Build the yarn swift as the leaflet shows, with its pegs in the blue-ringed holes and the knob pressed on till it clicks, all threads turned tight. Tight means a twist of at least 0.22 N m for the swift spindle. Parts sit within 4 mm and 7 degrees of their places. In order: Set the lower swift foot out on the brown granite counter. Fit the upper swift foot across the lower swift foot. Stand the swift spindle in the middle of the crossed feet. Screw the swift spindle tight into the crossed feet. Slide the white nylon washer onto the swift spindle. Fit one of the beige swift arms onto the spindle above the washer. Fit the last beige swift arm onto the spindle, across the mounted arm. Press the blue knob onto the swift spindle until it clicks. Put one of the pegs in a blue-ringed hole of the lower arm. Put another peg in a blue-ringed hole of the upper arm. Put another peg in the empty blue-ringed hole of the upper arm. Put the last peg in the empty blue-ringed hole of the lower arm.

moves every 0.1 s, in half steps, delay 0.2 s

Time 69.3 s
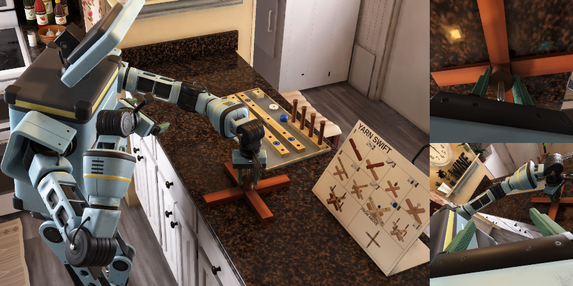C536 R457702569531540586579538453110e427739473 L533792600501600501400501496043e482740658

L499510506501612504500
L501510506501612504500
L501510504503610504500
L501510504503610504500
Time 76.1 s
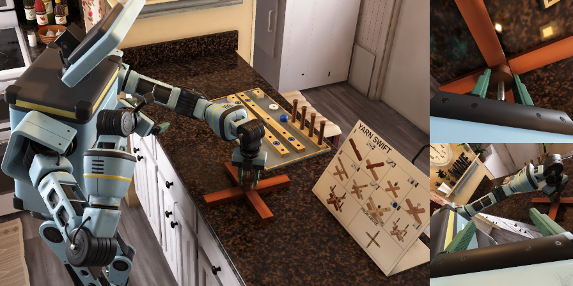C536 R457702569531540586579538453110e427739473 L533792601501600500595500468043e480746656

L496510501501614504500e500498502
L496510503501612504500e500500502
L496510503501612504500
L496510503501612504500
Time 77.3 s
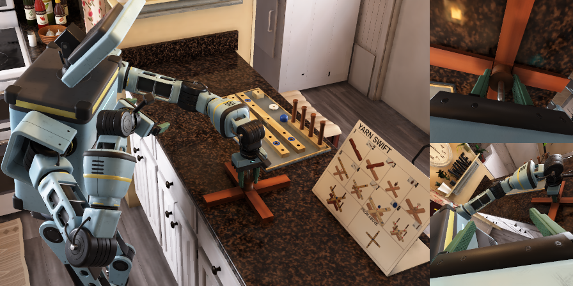C536 R457702569531540586579538453110e427739473 L533792600501600501405501470043e483739658

L499510506501610504500
L499510506501610504500
L499510506501612504500e498502498
L501510506503612504500e499504496
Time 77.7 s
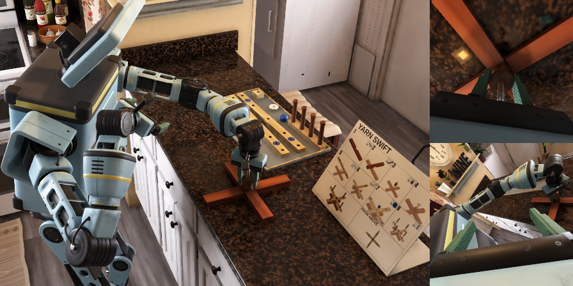C536 R457702569531540586580538453110e427739473 L532792600501600500413501550043e483737659

L501510506503612504500
L501510504503612504500
L501510504503612504500
L501510504501612504500
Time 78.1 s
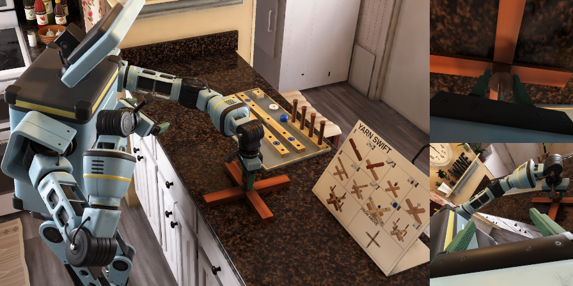C536 R457702569531540586579538453110e427739473 L532792600501600500479500598043e483737659

L501510504500604502500
L500510502500568502500
hold
hold
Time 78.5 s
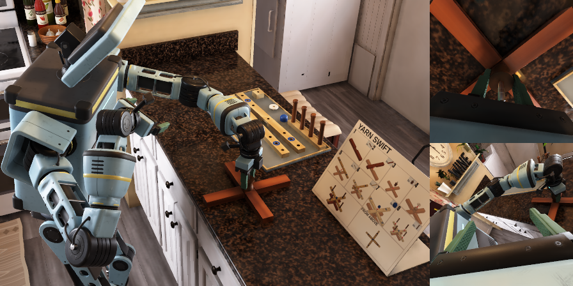C536 R457702569531540586580538453110e427739473 L532792600500600500554500584043e484735659

hold
L502500500500500500500
hold
hold
hold
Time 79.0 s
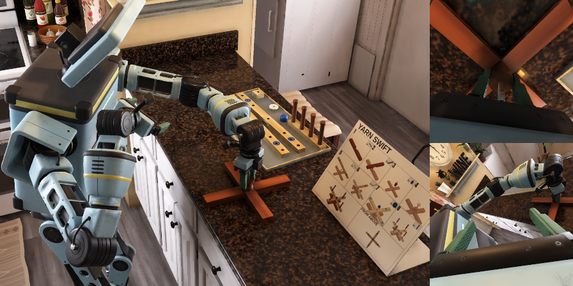C536 R457702569531540586579538453110e427739473 L532792601500600500558500582043e484735659

L500500500500500500500
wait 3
L500500500500500500510
hold
hold
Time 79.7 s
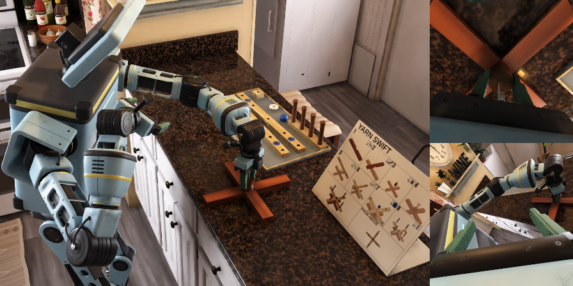C536 R457702569531540586580538453110e427738473 L533792601500600500558500582043e484735659

hold
L500502500500490500500
L500504500502448500500
L498506502502408500500
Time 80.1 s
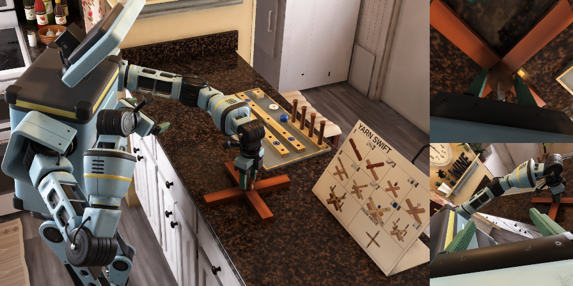C536 R457702569531540586580538453110e427738473 L533792601500600500558500582053e484735659

L498504500500390498500
L500500500500388498500
L500498500502390498500
L500498500502390498500
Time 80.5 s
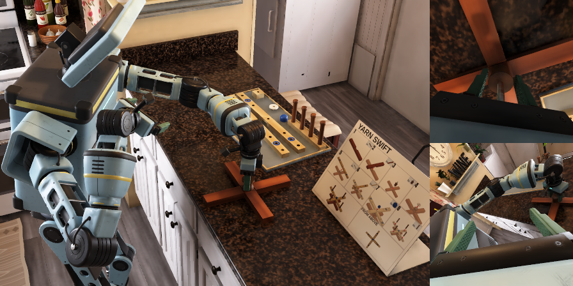C536 R457702569531540586580538453110e427738473 L533793601500600501504499600053e483736659

L500498500500388498500
L500500500500388498500
L500500500500388498500
L500500500500388498500
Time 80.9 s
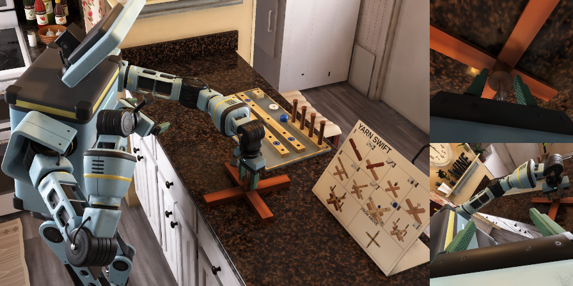C536 R457702569531540586580538453110e427738473 L533792601500600501429499571053e483736659

L500500500502390498500
L500502500502388500500
L498502500500388498500e497516496
L500500500500390498500
